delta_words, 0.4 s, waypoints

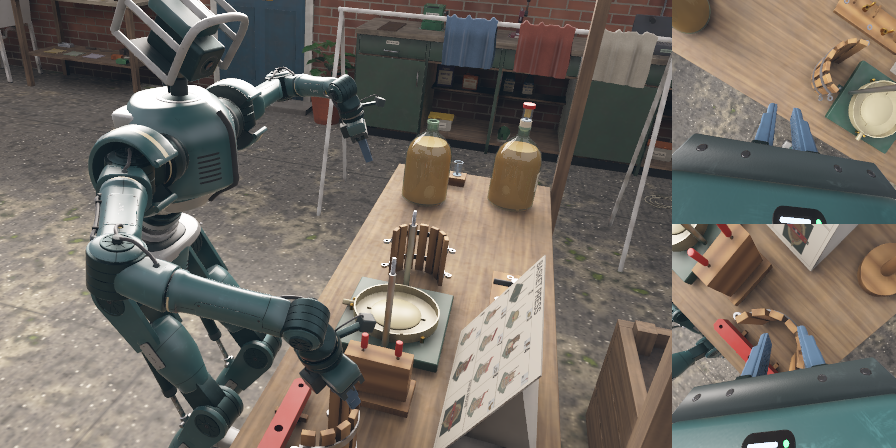R 48 714 744, 32 90 29, 65 1 -76, 38. L 120 596 1569, 39 92 7, 3 6 -100, 20. Base. Camera 913, 2 46 89, 100 -5 0

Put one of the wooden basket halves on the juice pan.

R right 5 near 25 tipnear 1 ccw 4 L right 0 B500500500
